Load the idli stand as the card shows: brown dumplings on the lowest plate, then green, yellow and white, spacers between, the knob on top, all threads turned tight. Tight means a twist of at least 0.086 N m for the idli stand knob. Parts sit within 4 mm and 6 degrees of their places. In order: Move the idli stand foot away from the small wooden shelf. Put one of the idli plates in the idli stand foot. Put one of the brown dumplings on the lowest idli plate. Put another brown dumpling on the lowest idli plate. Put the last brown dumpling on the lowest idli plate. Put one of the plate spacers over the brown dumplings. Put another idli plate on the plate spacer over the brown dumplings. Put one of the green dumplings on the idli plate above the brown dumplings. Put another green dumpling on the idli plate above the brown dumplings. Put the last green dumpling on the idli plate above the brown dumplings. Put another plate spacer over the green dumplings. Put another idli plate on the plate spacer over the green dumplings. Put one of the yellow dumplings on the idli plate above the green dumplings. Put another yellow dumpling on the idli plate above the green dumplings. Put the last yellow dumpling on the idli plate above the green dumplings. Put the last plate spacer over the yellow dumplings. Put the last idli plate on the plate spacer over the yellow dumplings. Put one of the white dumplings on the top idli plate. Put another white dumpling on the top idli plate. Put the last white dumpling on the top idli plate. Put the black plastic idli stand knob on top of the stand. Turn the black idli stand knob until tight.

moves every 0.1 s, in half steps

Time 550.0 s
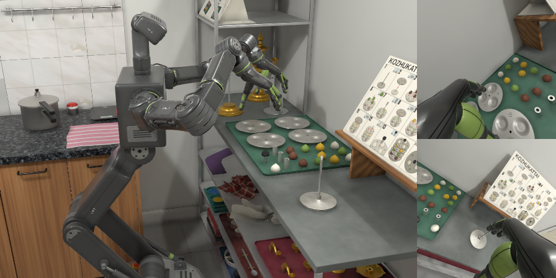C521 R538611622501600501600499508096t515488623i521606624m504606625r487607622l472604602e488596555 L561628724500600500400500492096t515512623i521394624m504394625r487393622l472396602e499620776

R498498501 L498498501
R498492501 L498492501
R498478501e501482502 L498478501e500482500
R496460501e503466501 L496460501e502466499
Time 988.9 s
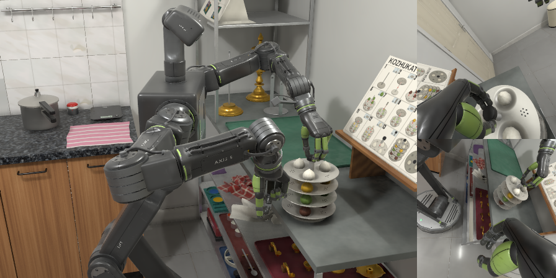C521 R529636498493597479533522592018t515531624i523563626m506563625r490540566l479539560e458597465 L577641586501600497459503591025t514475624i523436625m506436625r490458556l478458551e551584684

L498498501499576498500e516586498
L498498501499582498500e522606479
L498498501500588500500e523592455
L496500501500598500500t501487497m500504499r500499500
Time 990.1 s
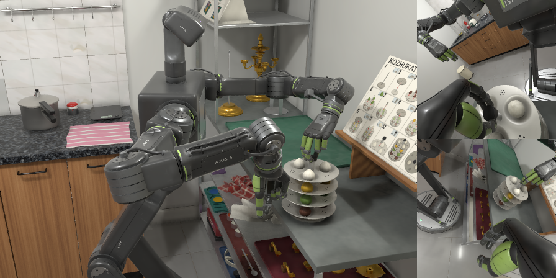C521 R529636498493597479533522592018t515531624i523563626m506563625r490540566l479539560e458598465 L577641586497600497570504571025t515476624i524436625m506436625r490457556l478458551e559607665

L495498504502476499500t500501500i500499500m500499500
L497498503500460500500t501503500i500497500m500497500e492494540
L497498503500436500500t501504500i500495500m500495500
L497500503502416499500t501505500i500492500m500491500r500501502l500501503
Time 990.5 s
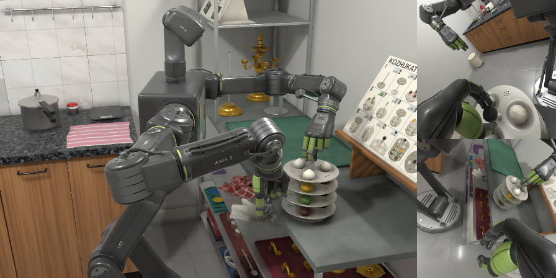C521 R529636498493598479533522592018t515531624i523563626m506563625r490540566l479539560e457597465 L576641586498600497545503589031t515479624i524433625m506433625r490457556l478458551e557605673

L497500503500410500500r500502506
L498498501500412500500t500494500i500503500m500505500r500502510l501503508
L498496501500426500500t500493500i500503500m500505500l501502507e487462528
L498496501498444501500i500504500m500505500
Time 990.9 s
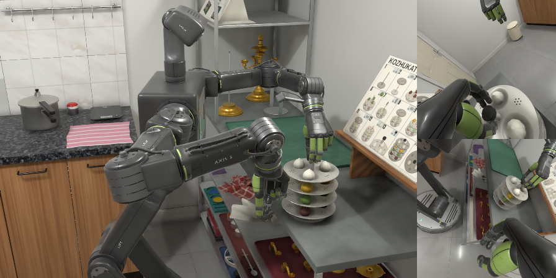C521 R529636498493597479533522592018t515531624i523563626m506563625r490540566l479539560e458598465 L576641586500600497485503599030t515477624i524432625m506432625r490460565l479461558e553600684

L498498501498466501500t500496500i500503500m500505500r500500501
L498498501500482500500t500501500
Li500503500m500505500
Li500503500m500500499
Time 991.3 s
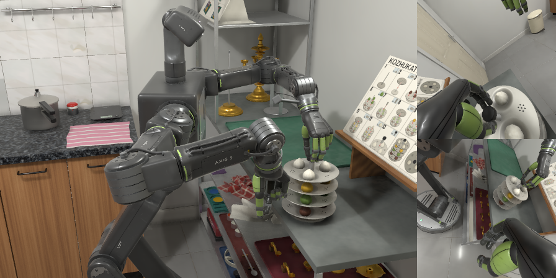C521 R529636498493597479533522592018t515531624i523563626m506563625r490540566l479539560e458598465 L577641586501600497468503595028t514478624i524435625m507435626r490460566l479461560e553597685

Li500503500
Li500503500
Li500504500
Lt501497500i499500500m500501500
Lt501492499i499502499m500503499r500500498l500500498
Lm500504499r500500497l501500497
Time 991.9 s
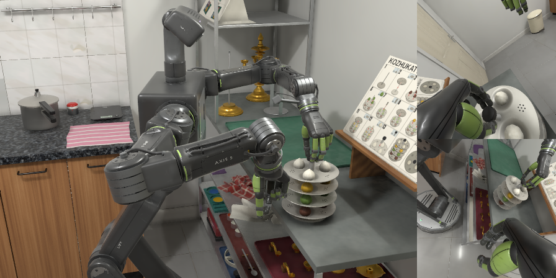C521 R529636498493597479533522592018t515531624i523563626m506563625r490540566l479539560e458598465 L577641586501600497468503595027t515477624i524437625m507434625r490460566l479461560e553597685

Lt501492499i500503499
Lt501492498i500504499r500500497l501499497
L497498503500514500500t501491498i499505499m499505498r500500497
L497498503500534500500l500500498
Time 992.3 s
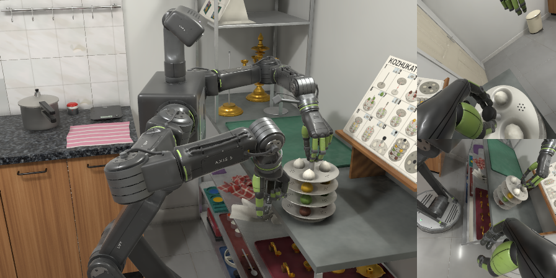C521 R529636498493597479533522592018t515531624i523563626m506563625r490540566l479539560e458598465 L576641586500600497472503596025t515475624i524437625m507435625r490460562l479460556e553598685

L497498503500558500500r500500497l500500498
L497498503499574498500
L497498503497584499500t500490498m500506498r500499497l500499498
L497498503498590501500t500489498i500506498r500499497l500499498e521518438
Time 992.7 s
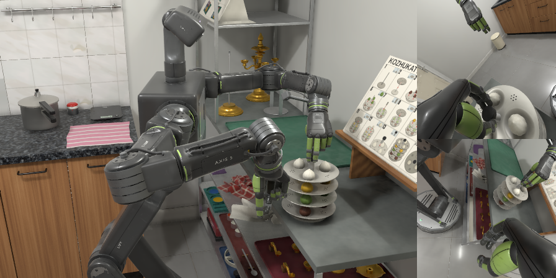C521 R529636498493597479533522592018t515531624i523563626m506563625r490540566l479539560e458598465 L576641586500600497513503599025t515475624i523437625m506435625r490460560l479460554e555604679

L497498503498578501500t500488497i499507498m500507498
L497498503499560498500r500499498l500499498
L497498503499534498500t500487497m500506498
L496498501499514498500t500488498i499505499r500499499l500499499
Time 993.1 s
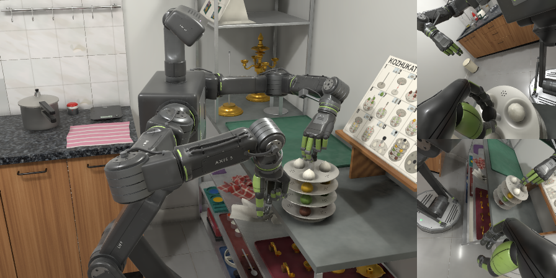C521 R529637498493597479533522592018t515531624i523563626m506563625r490540566l479539560e458597465 L576642586498600497562504579024t515476624i523438625m506436625r490458556l478459551e558606669

Lt500489498i500504499m500505498r499498499
L497498503500500500500t499491498i500503499m500504499
hold
Lm500504499
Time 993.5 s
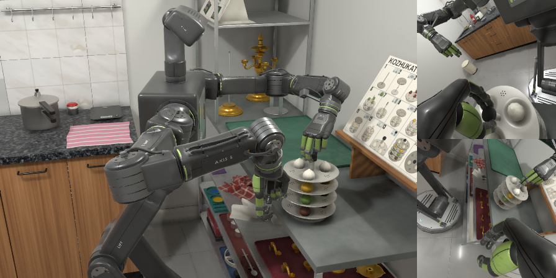C521 R529636498493597479533522592018t515531624i523563626m506563625r490540566l479539560e457597465 L576641586498600497563504578025t514476624i524438625m506436625r489457556l478458551e558606669

L498498501500498500500t500496499i500501499m500502499
L501498502500494500500t501500500i500499500m500500499
L503498501500480500500t500502500i500497500m500497500
L501498502500460500500t500504500i500496500m500495500
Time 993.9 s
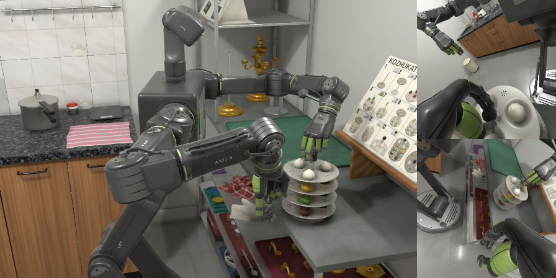C521 R529636498493597479533522592018t515531624i523563626m506563625r490540566l479539560e458597465 L576641586498600497557504582027t515477624i524436625m506434625r489457556l478458551e558606670

L501498502502436499500t500507500i500489500m500491500r500502502l500501501e485486555
Re500498500 L499498503502414499500t500504500m500493500r500501504l501502505
L497498503500408500500t501500500i500494500r500502507l500501504
L497496503497412499500r500500505l501502504e479452547
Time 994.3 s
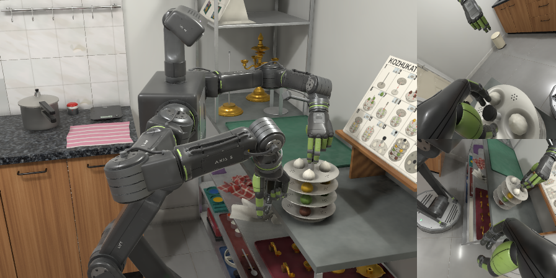C521 R529636498493597479533522592018t515531624i523563626m506563625r490540566l479539560e457597465 L577642586499600498512502599041t514483624i524426625m506426625r490458559l478460553e554600682

L499500503500418500500r500500503l501501505
L500496500500422500500r500500502l501501504
L497498499500424500500r500500502e497454493
L497498499500420500500r500500502l500500501
